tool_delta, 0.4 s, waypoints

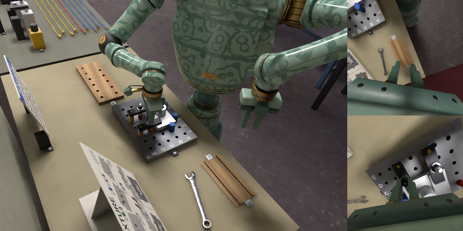R -18 725 722, -3 100 -1, -32 0 95, 16. L 297 570 577, 1 100 0, 100 -1 -8, 27. Base. Camera 1681, 7 69 72, 99 -10 0

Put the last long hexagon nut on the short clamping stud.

R501500500499500602492 L500500500 B500500500
